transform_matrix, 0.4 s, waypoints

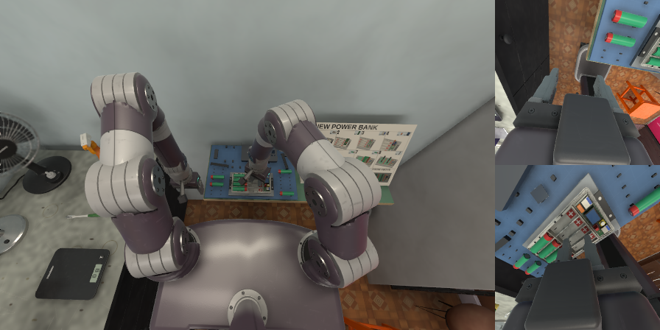R 384 -26 951, 0 0 -100, -50 -86 0, 27. L 315 242 985, 0 0 -100, 0 -100 0, 70. Base. Camera 9 4 1734, 50 1 -86, 3 -100 0
right matrix: 0.864 -0.503 0.002 0.384 -0.503 -0.864 0.001 -0.026 0.001 -0.002 -1.000 0.951; gripper: 0.027
left matrix: 1.000 0.004 -0.003 0.315 0.004 -1.000 -0.002 0.242 -0.003 0.002 -1.000 0.985; gripper: 0.070
base: 0.000 0.000 0.000

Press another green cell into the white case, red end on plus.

right matrix: 0.266 -0.964 -0.004 0.357 -0.964 -0.266 0.002 -0.132 -0.003 0.004 -1.000 0.950
left matrix: 1.000 0.004 -0.002 0.315 0.004 -1.000 -0.001 0.242 -0.002 0.001 -1.000 0.985
